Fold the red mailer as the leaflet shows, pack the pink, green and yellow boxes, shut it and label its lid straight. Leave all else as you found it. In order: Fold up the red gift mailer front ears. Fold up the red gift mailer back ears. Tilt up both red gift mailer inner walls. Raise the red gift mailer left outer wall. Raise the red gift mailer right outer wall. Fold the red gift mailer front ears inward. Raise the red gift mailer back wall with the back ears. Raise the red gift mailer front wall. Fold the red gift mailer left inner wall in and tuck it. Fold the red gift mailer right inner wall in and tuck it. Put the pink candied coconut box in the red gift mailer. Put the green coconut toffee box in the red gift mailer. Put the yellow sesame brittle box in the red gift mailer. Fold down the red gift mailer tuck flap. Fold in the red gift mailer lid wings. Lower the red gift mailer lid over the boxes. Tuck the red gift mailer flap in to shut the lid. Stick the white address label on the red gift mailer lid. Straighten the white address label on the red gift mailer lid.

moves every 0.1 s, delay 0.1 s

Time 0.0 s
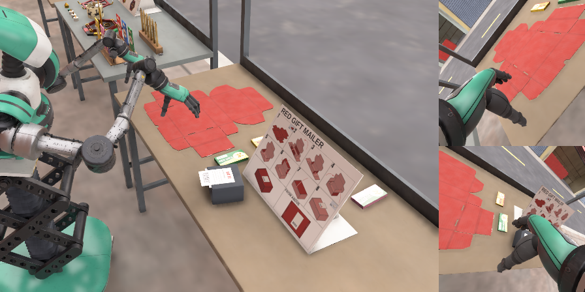C538 R462725585500600500599500512096t515488623i521606624m504606625r487607622l472604602e408713509 L411749686501600500401501489096t515512623i521394624m504394625r487393622l472396602e316747682

hold
R499495500e498503504 L500496500
R499487500500500499500e494504511 L499487500e499489500
R499478500e490500517 L499479500500500499500e498480500
R498476500e487496518 L499476500e497475500
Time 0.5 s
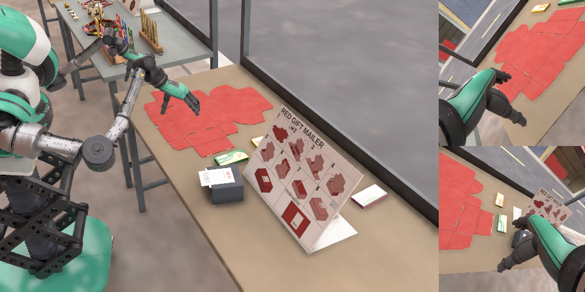C538 R462722585500600501599499512096t515488623i521606624m504606625r487607622l472604602e407714511 L411745686501600500401501489096t515512623i521394624m504394625r487393622l472396602e317745682

R499480500e486495517 L499480500e497475500
R501489500500500501500e488500517 L500487500e498481500
R502499500e491507514 L501497499500500501500
Re496509508
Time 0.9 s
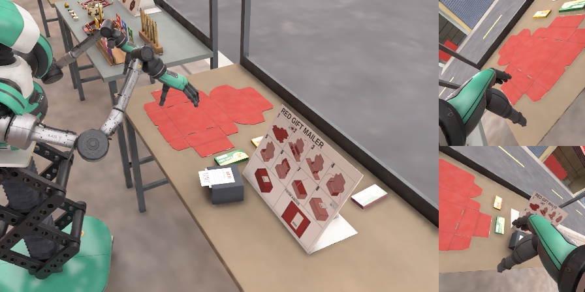C538 R461714585500600501599500512096t515488623i521606624m504606625r487607622l472604602e402712518 L411738686501600500401501489096t515512623i521394624m504394625r487393622l472396602e315735682

hold
hold
hold
B501500501
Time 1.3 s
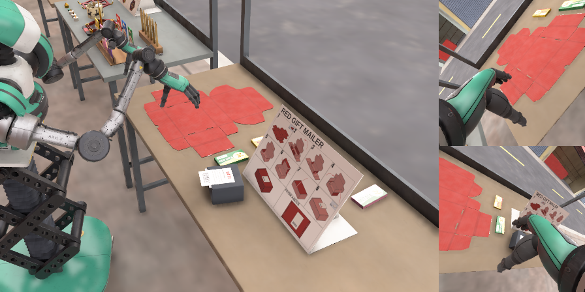C538 R462715585500600501599500512096t515488623i521606624m504606625r487607622l472604602e401714520 L411739685500600500401500489096t515512623i521394624m504394625r487393622l472396602e315735682

B504502505
B511505512
B518508520
B524510528
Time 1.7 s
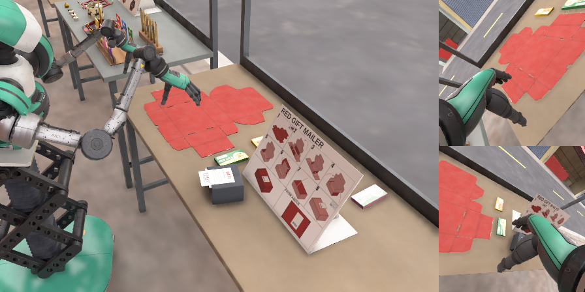C538 R463715589500600501599500514096t515488623i521606624m504606625r487607622l472604602e404714523 L410738689501600500401501487096t515512623i521394624m504394625r487393622l472396602e316735684

B530513534
L500500501 B534515539
B537516543
B539517546
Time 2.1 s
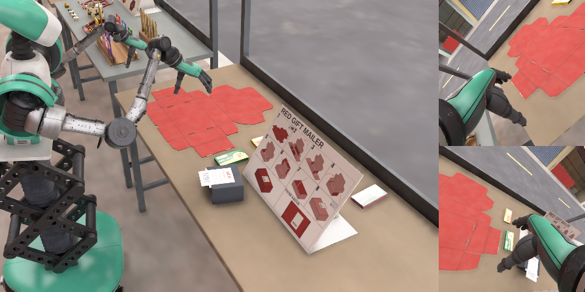C538 R473715611500600501597500524096t515488623i521606624m504606625r487607622l472604602e419714538 L411738705501600500403501477096t515512623i521394624m504394625r487393622l472396602e316735690

B540518547
R500500500 B539518545
B537517543
B534515539
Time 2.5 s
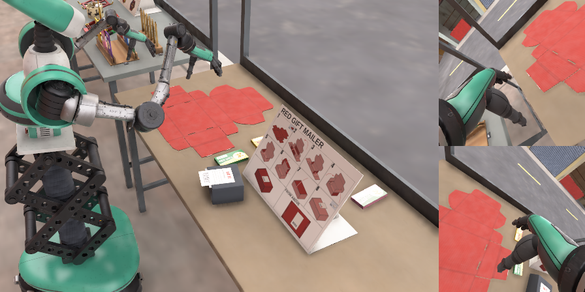C538 R482715641500600501593500536096t515488623i521606624m504606625r487607622l472604602e437714560 L407739726500600500407500465096t515512623i521394624m504394625r487393622l472396602e316735698

B530513534
B524510527
B518507520
B510504512
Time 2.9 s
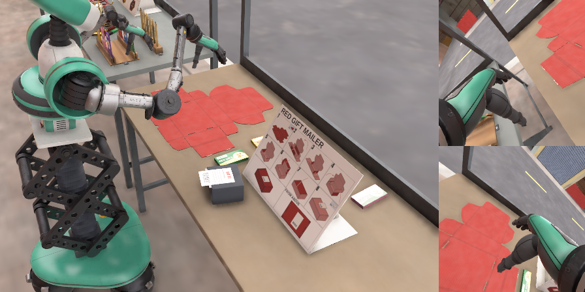C538 R486716663499600500589500545096t515488623i521606624m504606625r487607622l472604602e449714580 L404739740500600500410500456096t515512623i521394624m504394625r487393622l472396602e315735704

hold
hold
hold
hold
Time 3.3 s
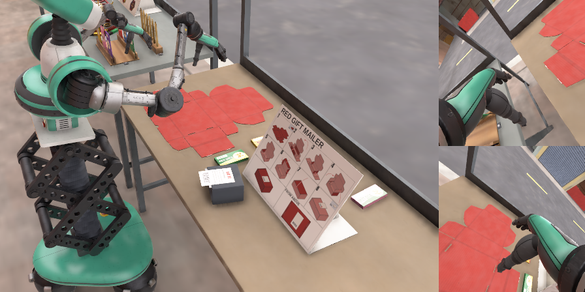C538 R485715665500600501589500546096t515488623i521606624m504606625r487607622l472604602e452714584 L403738742501600500411501455096t515512623i521394624m504394625r487393622l472396602e314735705

hold
hold
hold
hold
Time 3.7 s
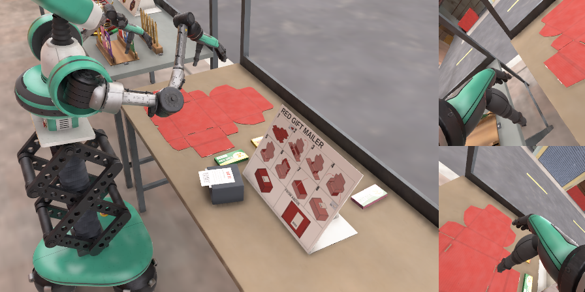C538 R486715665500600501589500546096t515488623i521606624m504606625r487607622l472604602e452714584 L403739742500600500411501455096t515512623i521394624m504394625r487393622l472396602e314735705

hold
Li499500500m500513500r500505501
Li496500500m500539491r500528499l501515506
Li495500500m501557468r501560478l505546502
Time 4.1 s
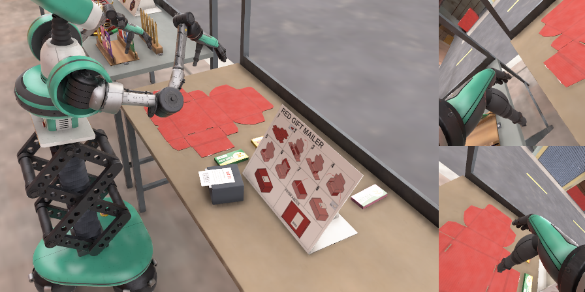C538 R486715665500600501589500546096t515488623i521606624m504606625r487607622l472604602e451714584 L403738742500600500411501455096t515512623i521394624m504401625r487396622l472396602e314735705

Li495500500m502548453r502560452l507564478
Lm502524459r503536447l506549454
Lm501506478r502509465l503521458
Ll500500478
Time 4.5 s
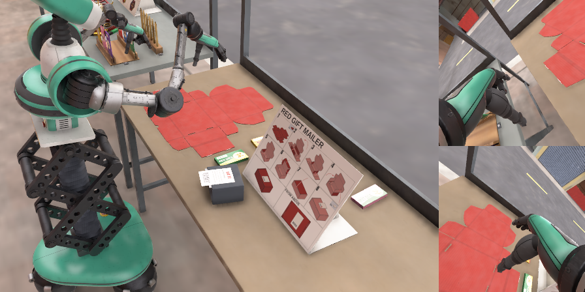C538 R486715665500600501589500546096t515488623i521606624m504606625r487607622l472604602e451714584 L403738742500600500411501455072t515512623i515395624m506456578r490460573l478463574e314735705

Ll500499493
Lr500500499l500499497
Rm500499500 Lm500500499l501500498
Ri498500500m500485500r500492501l500499501 Ll501500499
Ri496500500m500453485r500462496l502480507 Ll501500499
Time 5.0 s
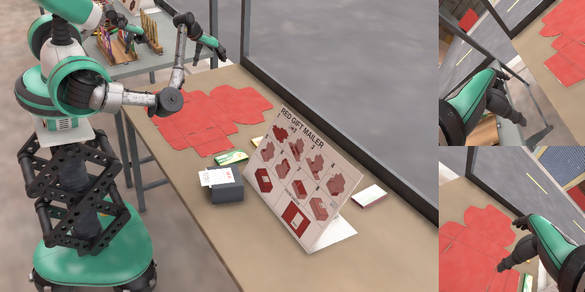C538 R486715665500600501589500546096t515488623i521606624m504606625r487607622l472604602e451714584 L403738742500600500411501455072t515512623i515395624m506456575r490460567l478461561e314735705

Ri495500500m501444465r502437471l505448499
Ri496500500m502456453r502445450l507437472
Rm502481463r502471450l505456452
Rr501494471l502485459
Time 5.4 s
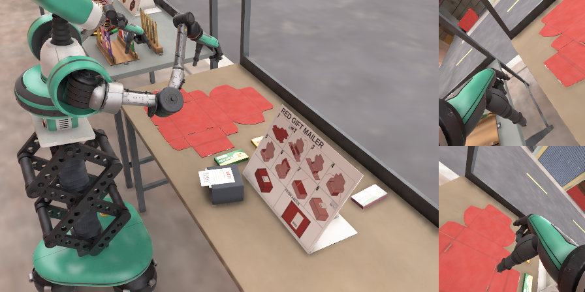C538 R486715665500600501589500546077t515488623i517605624m505554602r488555608l475568608e451714584 L403738742500600500411501455072t515512623i515395624m506456574r490460566l479461560e314735705

Rl500500481
Rr501501497l500501495
Rm500500499l501500498
hold
R498505494500498500500t500501500i500496501e502504490 L502502494500503500500t500497501i500503501
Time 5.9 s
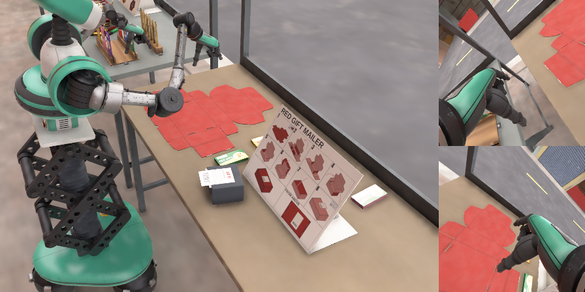C538 R486715665500600501589500546072t515488623i515605624m506544575r490540566l478539561e451714584 L403738742500600500411501455072t515512623i515395624m506456574r490460566l479461560e314735705

R493515482501492499500t500503501i500497501e506511470 L506508483500508499500
R490524472502488499500t500504501i500495501e504520456 L510512473500512498500t500496501i500506501
R488527467502486499500t500506502i500495502 L512513469500513497500t500495501i500504501
R488527467502486499500t500514503i500487503m500500498r500500498l500500498 L512514470500514497500t500492502i500511502r500500499l500500499
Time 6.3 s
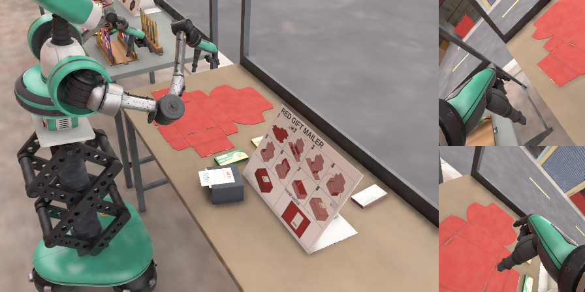C538 R483721659501600502584498554068t515490624i515602625m506544574r491541566l479539560e453719573 L405741736502600500407502464067t515509624i515398625m506456574r490460566l479461560e314737703

R488527468501486498500t500505500i500496500m500499500r499500500l500500499 L512515470500514498500t500498500i500503500l500501500
R488527469501486499500i500498499m500500501 L512514471500514498500t500496500i500504500l501500500
R488527469501486499500t500498498m500500501l500500501 L511514470500514498500t500499499i500501499l501500500
R489527468502486499500t500502499i500498499 L511514470500514497500t500493500i500504500r500500501
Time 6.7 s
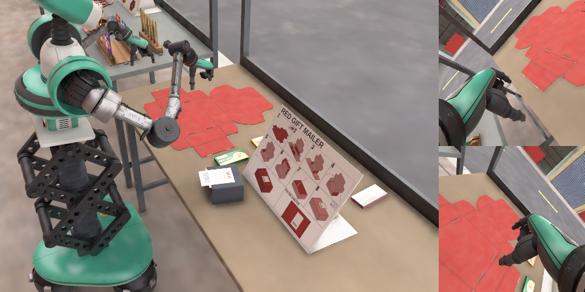C538 R478732646503600505572495569055t515499625i516594626m506543574r490540566l479539559e449728554 L410747724505600500402505483058t515504625i515405626m506456574r490460566l479461560e313739700

R488527468502485499500t500505500i500495499 L512514470500514497500t500496500i500505499
R488527468501486499500t500506499i500494498 L512514470499514497500t500494499i500505496
R488527469501486499500t500506496i500493493 L511514471499514498500t500495497i500505493
R489527469502486499500t500506493i500495492 L511514471500514498500t500494494i500504492
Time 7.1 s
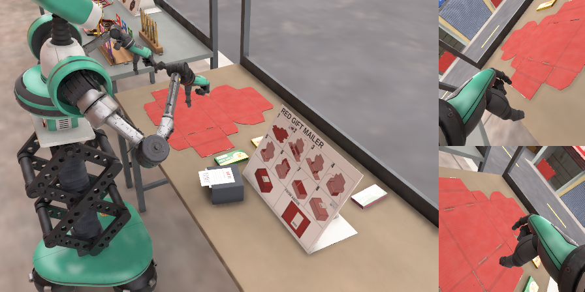C538 R473743633504600508556492582050t515502624i516590625m506544574r490541566l479539560e441732534 L415753711508600499400508503049t516498625i515411624m506456574r490460566l479461559e313741697

R489527469502486499500t499504493i499496492 L511514471500514497500t500496493i500504492
R489527468501486499500t499505491i499497493 L512514470500514497500t500493488i500504493
R488528468501486499500t500506491i500496493 L512514471500514498500t499495491i500505493
R489529470502487499500t501506492i501496493 L511517474500513498500t500495492i501505494
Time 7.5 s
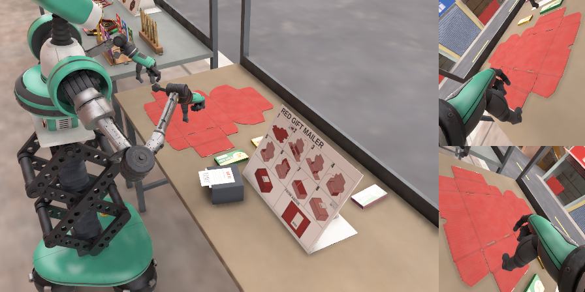C538 R469754620504599511539489591039t515509616i515583615m506544574r490541566l478539560e432727515 L420759699511599497403511523039t516490617i515418614m506456574r490460566l479461559e314742696

R492531473502488500500t501505494i501496495 L509523480499510498500t501496494i501504495e505508492
R496535478501491500500t501504496i501496497 L506528487499507498500t501496496i501504498
R501539486500495500500t500501500i500499500 L503532497500504499500t500496497
R504538492t500507498i501493498m500500498r500500498l500500499 L500532503t500496499i500504499m500500499r500500499
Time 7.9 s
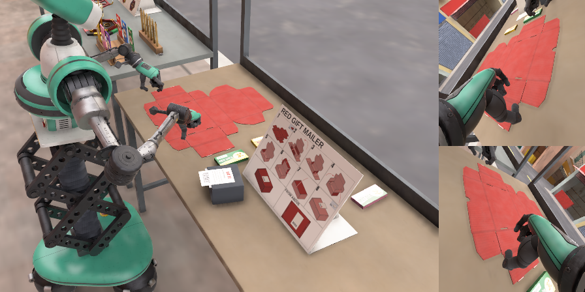C538 R465767609503599514523486596030t516516607i516577608m506544574r490541566l478539560e426718503 L424768690513599495408514537029t516484607i516423607m506456574r490460566l479461559e316745694

R503532497t500502500i500499500m500500499r501500500l501500500 L499529503t500499500i500501500m500501500
R500523499t500501499m500500501 L500522501i500499500
R499516500m500500501r500500501 L500516500m500500501
R500509500 L500509500i500499500
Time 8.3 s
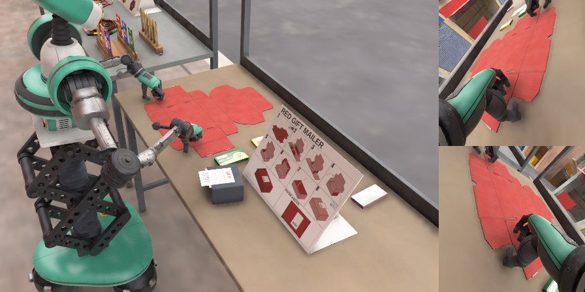C538 R466781607503599514522486597025t516520607i516574607m506544573r490541566l479539559e423722504 L424780691512599495409514538025t516481606i516426607m506457574r490460566l479461559e315746692

R500506500 L499506500
hold
Rt501498501
hold
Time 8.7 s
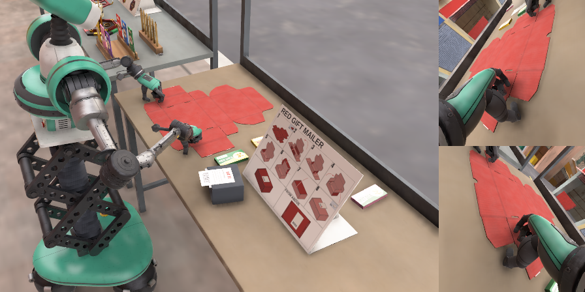C538 R466782607504599513522486597025t516519606i516575607m506544574r490541566l479539560e423723504 L424781691513599496409514538025t516480606i516425607m506456575r490460566l479461559e315746691

R500504502 L501505499t501502501
R499503505t501498501 L504503495
R497502508t501498501 L506501492
R496502509 L506502490
